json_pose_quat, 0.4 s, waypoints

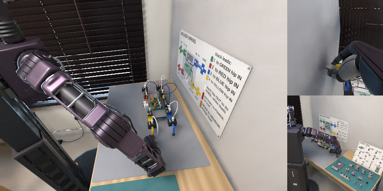R 351 -386 21, 75 20 -63, -10 98 20, 2, tips 12 28 104, 13 48 105, 6 37 55, -8 34 49, -18 33 45. Base. Camera 69 -692 646, 50 63 -60, 74 -67 -8
{"arm": {"position": [0.351, -0.386, 0.021], "rotation": [0.414, -0.003, 0.903, 0.111], "gripper": 0.002, "thumb": [0.012, 0.028, 0.104], "index": [0.013, 0.048, 0.105], "middle": [0.006, 0.037, 0.055], "ring": [-0.008, 0.034, 0.049], "little": [-0.018, 0.033, 0.045]}, "base": [0.000, 0.000, 0.000]}

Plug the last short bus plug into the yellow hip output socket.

{"arm": {"position": [0.342, -0.357, 0.065], "rotation": [0.427, 0.029, 0.901, 0.072], "gripper": 0.000, "thumb": [0.016, 0.048, 0.096], "index": [0.017, 0.028, 0.096], "middle": [0.006, 0.038, 0.053], "ring": [-0.008, 0.035, 0.048], "little": [-0.018, 0.035, 0.043]}}
